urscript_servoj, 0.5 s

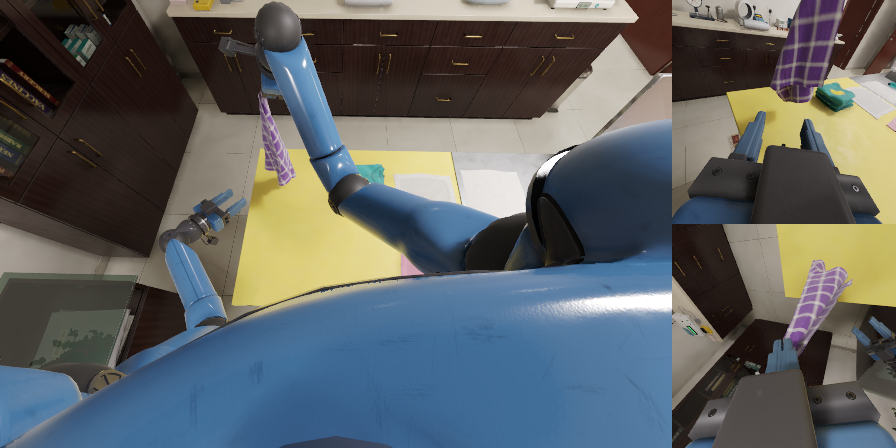R joints -17 43 100 0 -110 119, 668 -36 1302, 51 16 -85, -85 25 -46, 2. L joints 18 7 78 75 -70 -89, 582 169 1018, 58 -77 -27, -79 -61 2, 51. Torso joints 833. Base. Camera 86 -19 1740, 38 -13 -91, -31 -95 0
servoj([-0.2947, 0.7482, 1.7391, 0.0060, -1.9251, 2.0853]) # right
rq_move(251) # right
servoj([0.3213, 0.1196, 1.3579, 1.3082, -1.2299, -1.5540]) # left
rq_move(116) # left
set_torso([0.833])
set_base([0.000, 0.000, 0.0000])

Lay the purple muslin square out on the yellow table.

servoj([-0.2946, 0.7480, 1.7386, 0.0062, -1.9239, 2.0865]) # right
rq_move(255) # right
servoj([0.1448, -0.0609, 1.6698, 1.0546, -0.9270, -1.2039]) # left
rq_move(137) # left
set_base([0.000, 0.000, 0.0006])
